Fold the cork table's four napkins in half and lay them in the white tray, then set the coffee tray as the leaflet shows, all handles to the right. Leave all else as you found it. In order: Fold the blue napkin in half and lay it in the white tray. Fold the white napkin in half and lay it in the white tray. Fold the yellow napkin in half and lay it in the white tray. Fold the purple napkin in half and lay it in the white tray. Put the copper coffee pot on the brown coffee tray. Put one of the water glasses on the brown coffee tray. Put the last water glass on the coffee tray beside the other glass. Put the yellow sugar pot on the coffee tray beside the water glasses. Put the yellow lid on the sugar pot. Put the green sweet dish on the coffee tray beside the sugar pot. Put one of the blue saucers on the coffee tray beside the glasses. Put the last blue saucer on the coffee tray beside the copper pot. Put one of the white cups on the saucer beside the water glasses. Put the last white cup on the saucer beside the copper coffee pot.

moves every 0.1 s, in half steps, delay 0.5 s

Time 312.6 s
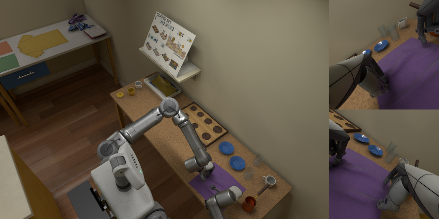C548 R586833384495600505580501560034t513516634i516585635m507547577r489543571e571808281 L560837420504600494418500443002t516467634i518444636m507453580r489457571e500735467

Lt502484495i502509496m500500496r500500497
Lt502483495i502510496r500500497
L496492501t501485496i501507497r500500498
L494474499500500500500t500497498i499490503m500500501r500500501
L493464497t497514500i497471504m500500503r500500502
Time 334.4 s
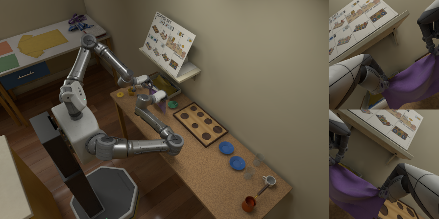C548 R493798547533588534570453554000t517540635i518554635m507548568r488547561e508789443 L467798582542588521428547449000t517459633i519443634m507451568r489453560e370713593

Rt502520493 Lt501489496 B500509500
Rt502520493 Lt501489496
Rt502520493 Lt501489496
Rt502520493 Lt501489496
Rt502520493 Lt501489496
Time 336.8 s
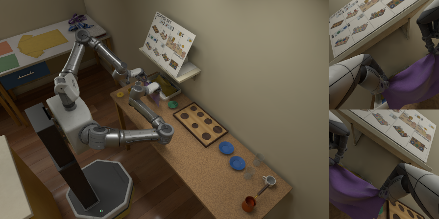C548 R483798567534588534570452554000t517540635i518554635m507548568r488547561e494789463 L457798601543588522428548449000t517459633i519443634m507451568r489453560e356714611

R507496527t502520493e495494517 L505498527t501489496
R506498529504500497500t502520493e494494520 L505498527502500498500t501489496
R506498529t502520493 L503498528t501489496
R504498530t502520493 L501498526502500498500t501489496
R501496528t502520493 L499498527t501489496
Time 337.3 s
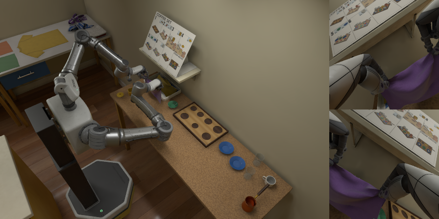C548 R486797575535587535569451553000t517540635i518554635m507548568r488547561e493788468 L459798609544587523429549450000t517459633i519443634m507451568r489453560e354715612

R501498528t502520493 L499498529502500498500t501489496
R500498531t502520493 L497498527t501489496
R502498530502500498500t502520493 L497498527t501489496
R501498528t502520493 L499498529t501489496
R503500528t502520493 L501500526t501489496e504504501
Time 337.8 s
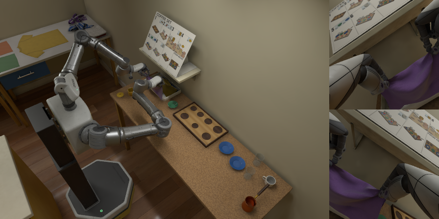C548 R488797584536586536568449552000t517540635i518554635m507548568r488547561e491786474 L461798617545586524430551450000t517459633i519443634m507451568r489453560e352717614

R509502527t502520493 L505502526502500498500t501489496e510506500
R517504523t502520493 L510504522t501489496e515510501
R520508519t502520493 L516508519t501489496e521514502
R521512512t502520493 L519510513t501489496e525514501
R517514505t502520493 L515512505t501489496e525514501
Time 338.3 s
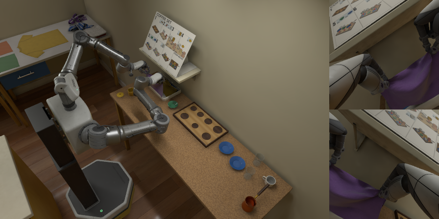C548 R489797593537585536568448552000t517540635i518554635m507548568r488547561e488786481 L461799626546585524430552450000t517459633i519443634m507451568r489453560e349719615

R512516500t502520493 L512514498500500502500t501489496e523514502
R507512497t502520493 L507510497t501489496
R503510495t502520493 L503508495t501489496
R501504496t502520493 L501504496t501489496
Rt502520493 Lt501489496
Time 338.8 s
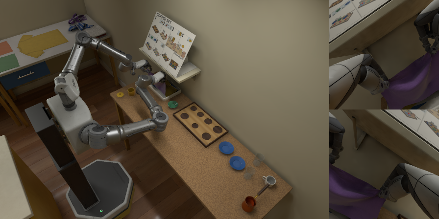C548 R493800599537585536568448552000t517540635i518554635m507548568r488547561e486786484 L465801632547585524431552450000t517459633i519443634m507451568r489453560e352721615

Rt502520493 Lt501489496
Rt502520493 Lt501489496
Rt502520493 Lt501489496
Rt502520493 Lt501489496
R501498496t502520493 L499496496t501489496
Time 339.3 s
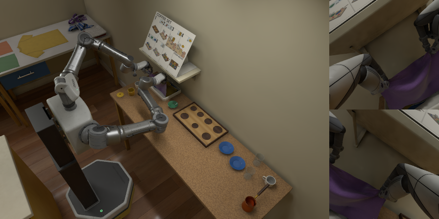C548 R495803599537585537568448552000t517540635i518554635m507548568r488547561e486787483 L466804632546585524430552450000t517459633i519443634m507451568r489453560e354723615

R501498494t502520493 L499496494t501489496
Rt502520493 L499496494t501489496
Rt502520493 Lt501489496
Rt502520493 Lt501489496
Rt502520493 Lt501489496
Rt502520493 Lt501489496
R500498498t502520493 L497498496t501489496
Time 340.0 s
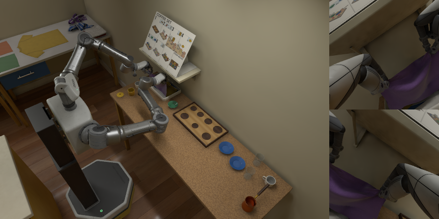C548 R495803599537585537568448552000t517540635i518554635m507548568r488547561e486788483 L466804631546585524430552450000t517459633i519443634m507451568r489453560e354723615

R500502498t502520493 L497500494t501489496
R500506498500498502500t502520493 L495504493t501489496
R498510500t502520493 L493508493498500500500t501489496
R500512502t502520493 L495510495t501489496
R501512504t502520493e497502505 L502510500t501489496
R505512503t502520493e497502505 L509508504t501489496
R509512504t502520493e496504503 L512506508t501489496
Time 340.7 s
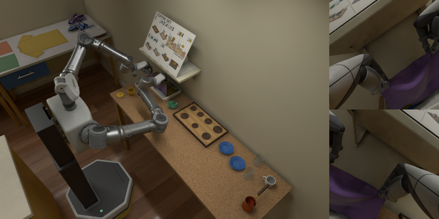C548 R495804599537585537568448552000t517540635i518554635m507548568r488547561e486788483 L466804631546585524430552450000t517459633i519443634m507451568r489453560e354723616

R509512504t502520493 L512502508t501489496
R509510504t502520493 L514500509t501489496
R509510504t502520493 L514502509t501489496
R507512505t502520493 L514504509t501489496
R507512505t502520493 L514504508t501489496
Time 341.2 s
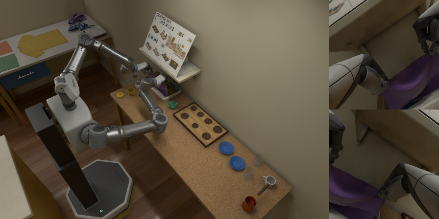C548 R496807600536586537568449553000t517540635i518554635m507548568r488547561e486789483 L466807632546586523430551450000t517459633i519443634m507451568r489453560e355725616

R502514502t502520493 L512504510t501489496
R499514496t502520493 L512504510t501489496
R495514495500500502500t502520493 L512504508t501489496
R493514495t502520493 L514504508500500502500t501489496
R491514496t502520493 L514506508t501489496
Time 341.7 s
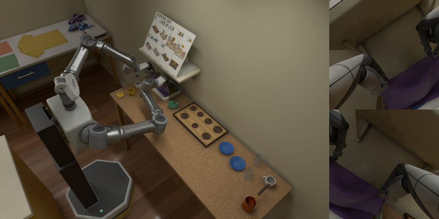C548 R498811603536586537568449553000t517540635i518554635m507548568r488547561e485790484 L470809635546586523430551450000t517459633i519443634m507451568r489453560e358726616

R491512494t502520493 L512506508t501489496
R490510492t502520493 L511506504t501489496
R493508493t502520493 L509504502t501489496
R495504495t502520493e500496502 L506502501t501489496
R495502495t502520493e501494504 L502500502t501489496
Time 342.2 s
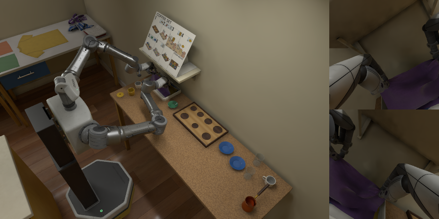C548 R498816603535586537568449553000t517540635i518554635m507548568r488547561e484793484 L474811638545586523430550450000t517459633i519443634m507451568r489453560e362728616

Rt502520493e498500502 Lt501489496
R499498496t502520493 L500498498t501489496
Rt502520493 Lt501489496
Rt502520493 Lt501489496
Rt502520493 Lt501489496
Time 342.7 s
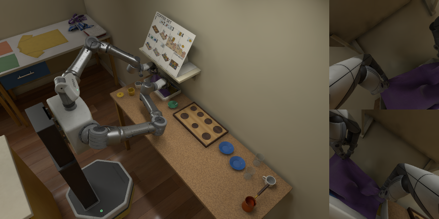C548 R496818602535586537568449552000t517540635i518554635m507548568r488547561e484795483 L477813640545586523430550450000t517459633i519443634m507451568r489453560e365730615

Rt502520493 L499496496t501489496
R500496498t502520493 L497494494t501489496
R497494496t502520493 L495490493t501489496
R497492496t502520493 L490486492t501489496
R497490496t502520493 L488484488t501489496
R497488496498500500500t502520493 L487484486t501489496
R497490494t502520493 L489482488t501489496e499486494
R499490494t502520493 L488482488t501489496e499486494
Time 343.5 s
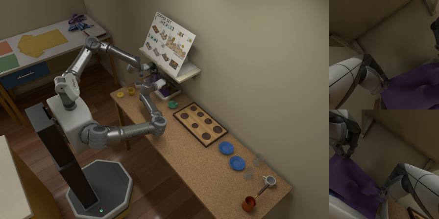C548 R496818602535586537568449553000t517540635i518554635m507548568r488547561e484794483 L477812640545586523430550450000t517459633i519443634m507451568r489453560e365730615

R499490494500500498500t502520493 L488482488500498500500t501489496
R497488496t502520493 L487480486t501489496
R495490497t502520493 L487482486t501489496
R495490495t502520493 L487484486t501489496
R495490493t502520493 L487484486t501489496
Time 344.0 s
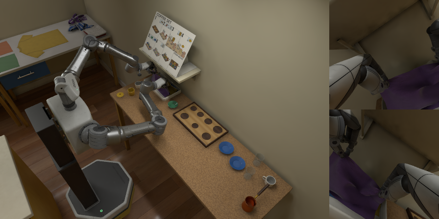C548 R495816601535586536568450553000t517540635i518554635m507548568r488547561e484793483 L474809638545586523430551450000t517459633i519443634m507451568r489453560e362727615

R495490493t502520493 L485484485t501489496
R495492495502502500500t502520493 L482488483502500500500t501489496
R495494495t502520493 L484490483t501489496
R495496493t502520493 L485490485t501489496
R495500493t502520493 L485490485t501489496
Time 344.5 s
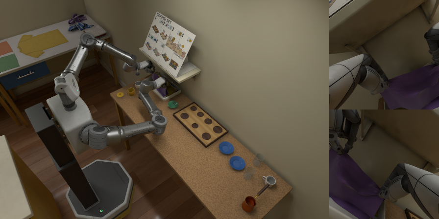C548 R494814601536586536568450553000t517540635i518554635m507548568r488547561e484793484 L470805635545586524430551449000t517459633i519443634m507451568r489453560e358723615

R497504494t502520493 L485494485t501489496
R497506496t502520493 L489502488t501489496
R499506496t502520493 L495508493t501489496
R499504496t502520493 L497510496t501489496
R499502496t502520493 L499506496t501489496
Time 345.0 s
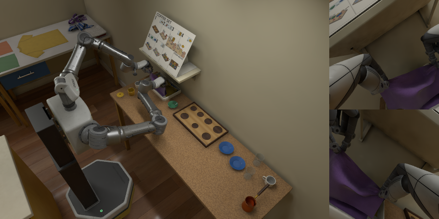C548 R493813600536586536568449552000t517540635i518554635m507548568r488547561e484793483 L466802631545586525430551450000t517459633i519443634m507451568r489453560e354721615

Rt502520493 L499502496t501489496
Rt502520493 Lt501489496
Rt502520493 Lt501489496
R500498498t502520493 Lt501489496
Rt502520493 L500498498500500498500t501489496
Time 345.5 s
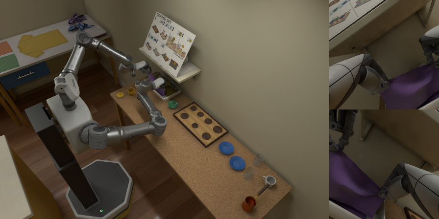C548 R493814599536586536568449552000t517540635i518554635m507548568r488547561e484794483 L464803630545586524430551450000t517459633i519443634m507451568r489453560e353722615

Rt502520493 Lt501489496
Rt502520493 Lt501489496
Rt502520493 Lt501489496
Rt502520493 Lt501489496
Rt502520493 Lt501489496
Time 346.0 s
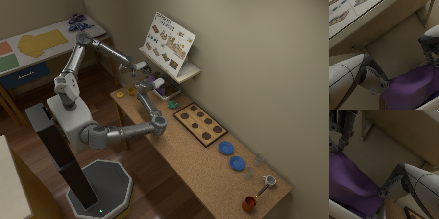C548 R493815599536586536568449552000t517540635i518554635m507548568r488547561e484794483 L464804629545586524430551450000t517459633i519443634m507451568r489453560e353722616

Rt502520493 Lt501489496
Rt502520493 Lt501489496
Rt502520493 Lt501489496
Rt502520493 Lt501489496
Rt502520493 Lt501489496
Rt502520493 Lt501489496
Rt502520493 Lt501489496
Rt502520493 Lt501489496
Rt502520493 Lt501489496
Rt502520493 Lt501489496
Rt502520493 Lt501489496
Rt502520493 Lt501489496
Rt502520493 Lt501489496
R502498498t502520493 L502496500t501489496
R502496500t502520493 L504496501t501489496
R504496501502498498500t502520493 L507498505502502500500t501489496
R507498503t502520493 L509500506t501489496
R509500504t502520493 L510504508t501489496
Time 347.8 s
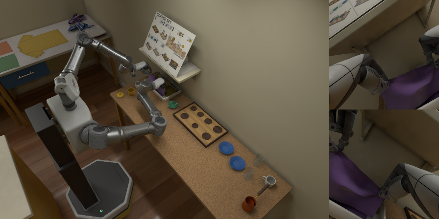C548 R493815599536586536568449552000t517540635i518554635m507548568r488547561e484794483 L464804629546585524431552450000t517459633i519443634m507451568r489453560e353723616

R509502504t502520493 L509508506t501489496
R507506503t502520493 L511508506t501489496e522508498
R506506501t502520493e499496504 L512506508t501489496
R506506501t502520493 L514506508500500500500t501489496
R507504503t502520493 L514506508t501489496
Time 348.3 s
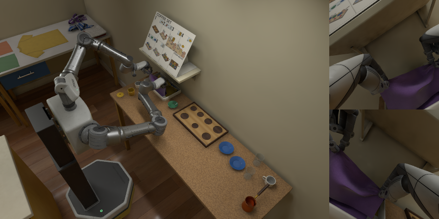C548 R494815600537585537567448553000t517540635i518554635m507548568r488547561e484794483 L466804631546585524430552450000t517459633i519443634m507451568r489453560e353723616

R507506503500500502500t502520493 L512504508t501489496
R509504502t502520493 L512502510500500500500t501489496
R509504502t502520493 L514504509t501489496
R507504503500500500500t502520493 L514506508t501489496
R507506503t502520493 L514506508500500500500t501489496
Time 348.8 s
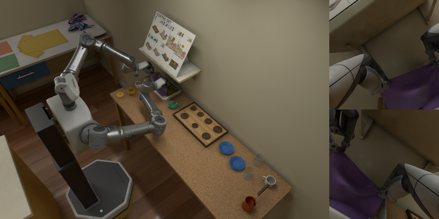C548 R496817602537585537567448553000t517540635i518554635m507548568r488547561e484793484 L469807634546585524430552450000t517459633i519443634m507451568r489453560e357725616

R509504502t502520493 L512504508t501489496
R507504503t502520493 L509504506t501489496
R504502501t502520493 L509504506t501489496
R504502501t502520493 L509502502t501489496
Rt502520493 L506500501t501489496
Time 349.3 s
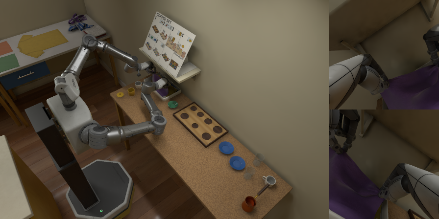C548 R498819604536586537568449553000t517540635i518554635m507548568r488547561e483794484 L473809637546586524430551450000t517459633i519443634m507451568r489453560e361727615

Rt502520493 Lt501489496
Rt502520493 Lt501489496
Rt502520493 Lt501489496
Rt502520493 Lt501489496
Rt502520493 Lt501489496
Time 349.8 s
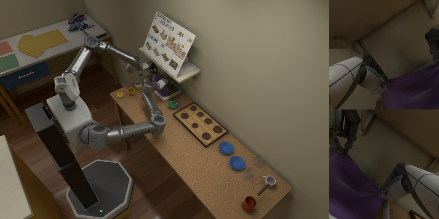C548 R500820605536586537568449553000t517540635i518554635m507548568r488547561e482795485 L476810639546586524430551450000t517459633i519443634m507451568r489453560e364729615

Rt502520493 Lt501489496
Rt502520493 Lt501489496
Rt502520493 Lt501489496
Rt502520493 Lt501489496
Rt502520493 Lt501489496
Rt502520493 Lt501489496
Rt502520493 Lt501489496
Rt502520493 Lt501489496
Rt502520493 Lt501489496
Rt502520493 Lt501489496
Rt502520493 Lt501489496
Rt502520493 Lt501489496
Rt502520493 Lt501489496
Rt502520493 Lt501489496
Rt502520493 Lt501489496
Rt502520493 Lt501489496
Rt502520493 Lt501489496
Rt502520493 Lt501489496
Rt502520493 Lt501489496
Rt502520493 Lt501489496
Rt502520493 Lt501489496
Rt502520493 Lt501489496
Rt502520493 Lt501489496
Rt502520493 Lt501489496
Rt502520493 Lt501489496
Rt502520493 Lt501489496
Rt502520493 Lt501489496
Rt502520493 Lt501489496
Rt502520493 Lt501489496
Rt502520493 Lt501489496
Rt502520493 Lt501489496
Rt502520493 Lt501489496
Rt502520493 Lt501489496
Rt502520493 Lt501489496
Rt502520493 Lt501489496
Rt502520493 Lt501489496
Rt502520493 Lt501489496
Rt502520493 Lt501489496
Rt502520493 Lt501489496
Rt502520493 Lt501489496
Rt502520493 Lt501489496
Rt502520493 Lt501489496
Rt502520493 Lt501489496
Rt502520493 Lt501489496
Rt502520493 Lt501489496
Rt502520493 Lt501489496
Rt502520493 Lt501489496
Rt502520493 Lt501489496
Rt502520493 Lt501489496
Rt502520493 Lt501489496
Rt502520493 Lt501489496
Rt502520493 Lt501489496
Rt502520493 Lt501489496
Rt502520493 Lt501489496
Rt502520493 Lt501489496
Rt502520493 Lt501489496
Rt502520493 L499494496t501489496
R499494496t502520493 L497492494t501489496
R497490493t502520493 L494486491t501489496
R494488491t502520493 L492482489t501489496
R494486491t502520493 L489480488500500502500t501489496
R495486493t502520493 L489480486t501489496
R494486491t502520493 L489480486t501489496
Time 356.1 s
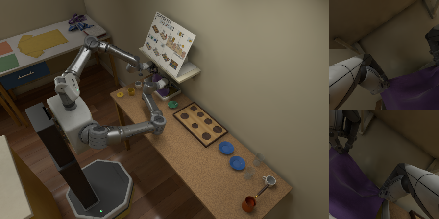C548 R500820605536586537568449553000t517540635i518554635m507548568r488547561e482795485 L476810639546586524430551450000t517459633i519443634m507451568r489453560e364729615

R492486489498500500500t502520493 L487480486t501489496
R492486489t502520493 L487482484t501489496
R492486491t502520493 L486482482t501489496e499486494
R492486491t502520493 L484484483t501489496
R492486489t502520493e504492499 L484486483t501489496
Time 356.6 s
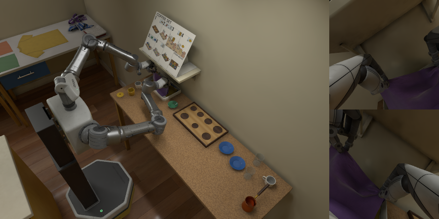C548 R499817604536586537568449553000t517540635i518554635m507548568r488547561e483794485 L474806637545586524430551450000t517459633i519443634m507451568r489453560e362725615

R490486490502500500500t502520493e504492499 L482486483t501489496
R490488490t502520493 L482486483t501489496
R492490489t502520493 L484488483t501489496
R494490491t502520493 L489490486t501489496
R495492493t502520493 L491492487t501489496
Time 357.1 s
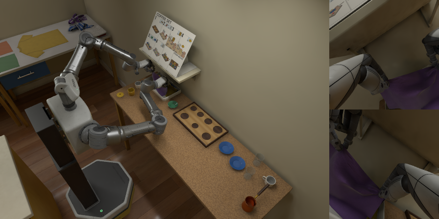C548 R497814602536586536568449553000t517540635i518554635m507548568r488547561e484793484 L470801633545586524430551450000t517459633i519443634m507451568r489453560e358721614

R495494493t502520493 L492494491t501489496
R497494494t502520493 L495496493t501489496
Rt502520493 Lt501489496
Rt502520493 Lt501489496
Rt502520493 Lt501489496
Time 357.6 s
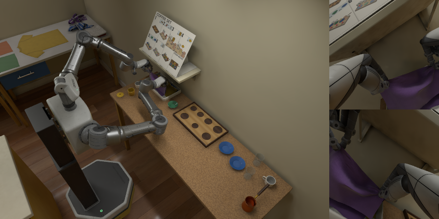C548 R494811600536586537568449553000t517540635i518554635m507548568r488547561e485792483 L466799630545586524430551450000t517459633i519443634m507451568r489453560e354719614

Rt502520493 Lt501489496
Rt502520493 Lt501489496
Rt502520493 Lt501489496
Rt502520493 Lt501489496
Rt502520493 Lt501489496
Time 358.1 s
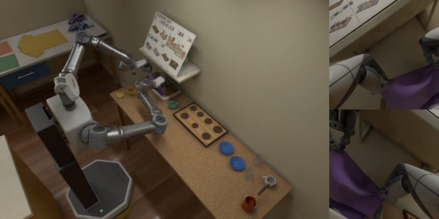C548 R494811599536586537568449553000t517540635i518554635m507548568r488547561e485791483 L465798629545586524430551450000t517459633i519443634m507451568r489453560e353718614

Rt502520493 Lt501489496
Rt502520493 Lt501489496
R499494496t502520493 L497502496t501489496
R499490496t502520493 L493506497t501489496
R497488496t502520493 L491510498t501489496
R497488496t502520493 L491512498t501489496
R497486494t502520493 L491514498500498500500t501489496
R497488494498500502500t502520493 L493512495t501489496
R497492496t502520493 L495506495t501489496
R499494496t502520493 L497502496t501489496
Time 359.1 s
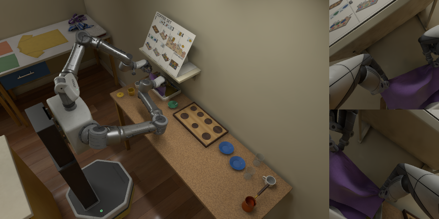C548 R494810599536586537568449553000t517540635i518554635m507548568r488547561e485791483 L465799629545586524430551450000t517459633i519443634m507451568r489453560e353719614

R499496496t502520493 Lt501489496
Rt502520493 Lt501489496
Rt502520493 Lt501489496
Rt502520493 Lt501489496
Rt502520493 Lt501489496
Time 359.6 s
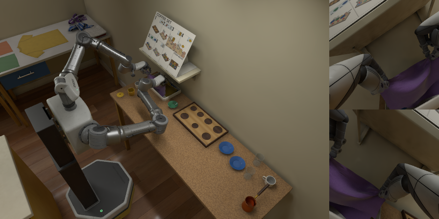C548 R493808599535586536568450553000t517540635i518554635m507548568r488547561e486790483 L463803629545586524430551449000t517459633i519443634m507451568r489453560e352721615

Rt502520493 Lt501489496
Rt502520493 Lt501489496
Rt502520493 Lt501489496
Rt502520493 Lt501489496
Rt502520493 Lt501489496
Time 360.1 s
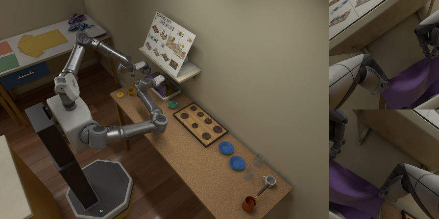C548 R493807599535586536568450553000t517540635i518554635m507548568r488547561e486790483 L463803629545586524430551449000t517459633i519443634m507451568r489453560e352721615

Rt502520493 Lt501489496
Rt502520493 Lt501489496
R500500498t502520493 L500498498t501489496
R500502498t502520493 L500502498t501489496
R502504500t502520493 L500508498t501489496
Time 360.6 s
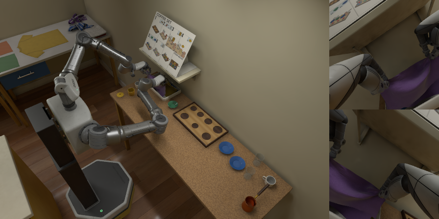C548 R493807599535586536568450553000t517540635i518554635m507548568r488547561e486790483 L463803629545586524430551449000t517459633i519443634m507451568r489453560e352721615

R502506500t502520493 L502512500t501489496
R502510502t502520493 L502514502498502500500t501489496
R504512501502502500500t502520493 L500516502t501489496
R504512501t502520493 L500516502500500500500t501489496
R502510500t502520493 L502516502t501489496
R500510500t502520493e498500502 L504516501t501489496e520510500
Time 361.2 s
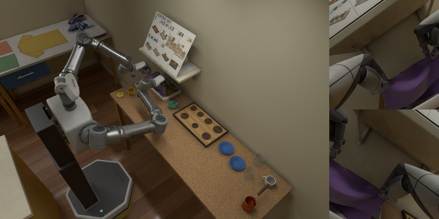C548 R493808599535586536568450553000t517540635i518554635m507548568r488547561e485790483 L463804629545586524430551450000t517459633i519443634m507451568r489453560e352722616

R500512500t502520493 L509514502t501489496e522508498
R500512498t502520493 L511510506500500502500t501489496e522510498
R499512496t502520493 L512510508t501489496
R497512496t502520493 L512506510t501489496
R497512494t502520493 L514504508t501489496
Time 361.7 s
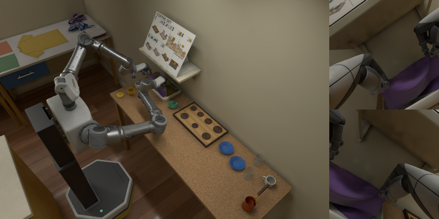C548 R494812600536586536569450552000t517540635i518554635m507548568r488547561e484792483 L464809631545586523430550449000t517459633i519443634m507451568r489453560e354725617

R497512496498500502500t502520493 L514502508t501489496
R502510498t502520493 L514502509t501489496
R506508501t502520493 L514502509t501489496
R509506504t502520493 L516502509t501489496
R509506504t502520493 L516502509t501489496
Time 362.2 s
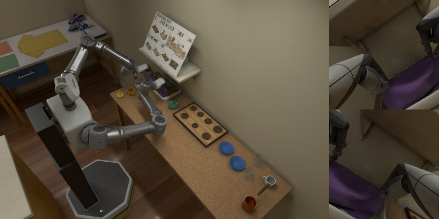C548 R494816600536586536569450552000t517540635i518554635m507548568r488547561e484794483 L467813633544587523429549449000t517459633i519443634m507451568r489453560e358727616

R509504504t502520493 L514504508500500500500t501489496
R509504504t502520493 L512506508t501489496
R509504504t502520493 L512508508t501489496
R509506504t502520493 L514506509500500500500t501489496e516518501
R509506506t502520493 L514506509t501489496e513524504
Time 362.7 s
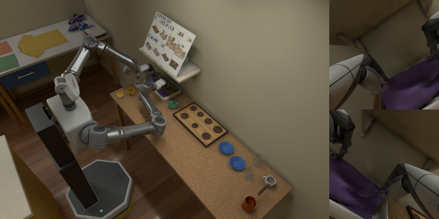C548 R495819601535587535569451553000t517540635i518554635m507548568r488547561e483795484 L471814636544587523429549449000t517459633i519443634m507451568r489453560e361729616

R509506506t502520493 L512506508t501489496e513520502
R509506504t502520493 L512508508500500500500t501489496e518518499
R509504504t502520493 L513508506t501489496e520518498
R509504504t502520493 L511510506t501489496
R509506504t502520493 L509510506t501489496
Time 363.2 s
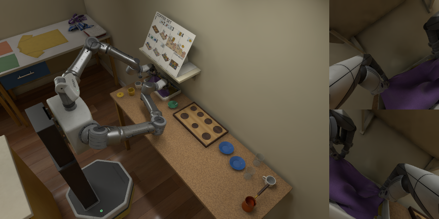C548 R498821603535587535569451553000t517540635i518554635m507548568r488547561e483795485 L475817639544587523429549449000t517459633i519443634m507451568r489453560e365732616

R507508505500500502500t502520493 L509510506500500500500t501489496
R509508502t502520493 L511510506t501489496
R509506502498500500500t502520493 L511510506500500502500t501489496
R507506505t502520493 L511510506t501489496
R507506505t502520493 L511512506t501489496
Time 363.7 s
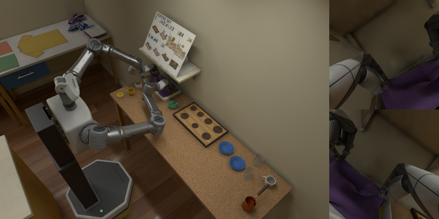C548 R501823605535587535569451553000t517540635i518554635m507548568r488547561e482796486 L478819642543587522429548449000t517459633i519443634m507451568r489453560e368736616

R507508503t502520493 L509512506t501489496
R507506503500500502500t502520493 L507508505500500500500t501489496
R504504501t502520493e497494507 L507504503t501489496
R504500499t502520493 L504504501t501489496
R504500497t502520493 L504502499500500500500t501489496
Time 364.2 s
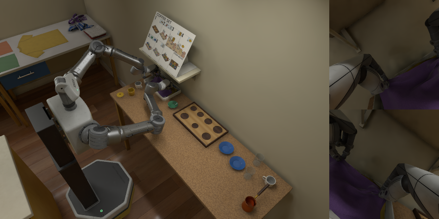C548 R503826607534588534570452553000t517540635i518554635m507548568r488547561e480796487 L482823645543588522428548449000t517459633i519443634m507451568r489453560e372739615

Rt502520493 Lt501489496
Rt502520493 Lt501489496
Rt502520493 Lt501489496
Rt502520493 Lt501489496
R500498498t502518494i502486494 Lt501491497i501508497
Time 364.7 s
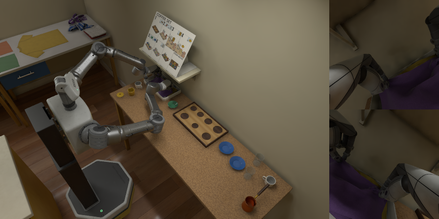C548 R505828609533588534570453553000t517540635i518554635m507548568r488547561e480795488 L484826646542588522428547449000t517459633i519443634m507451568r489453560e374741615

Rt501508497i501497498m500499504r501498504 Lt499498499i499500499m500501505r500502504
Rt499495498i498513501m500498508r501499506 Lt498507501i498490501m500503507r500501507
Rt499490499i498518501m500500507r501497508 Lt498511501i498486501m499501510r500502509
Rt498488500i498515500m500500504r500498507 Lt498511501r500502507
Rt499493500i500506499m500500502 Li499494501r500501504
Rt500498500i500501499m500500502 Lt500502500m500500502
Rm500500502
